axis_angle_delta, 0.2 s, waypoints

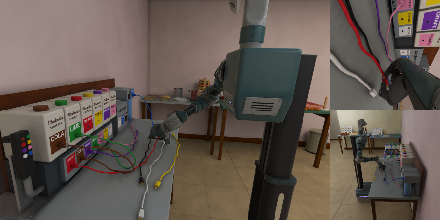R 407 -355 860, -5 -67 -74, 100 -8 0, 4, tips 18 32 108, 18 58 109, 6 43 64, -10 41 57, -21 40 52. Base. Camera 261 660 1290, 10 -97 -23, -99 -11 3

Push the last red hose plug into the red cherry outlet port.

position: 1.6 1.5 3.7; rotation: -0.55 0.14 0.83 7.9; gripper: 0.0; thumb: 0.0 1.1 -0.6; index: 0.2 -1.1 -0.6; middle: 0.0 0.1 -0.2; ring: 0.0 0.0 -0.1; little: 0.0 0.1 -0.1
base: 0.0 0.0 0.0
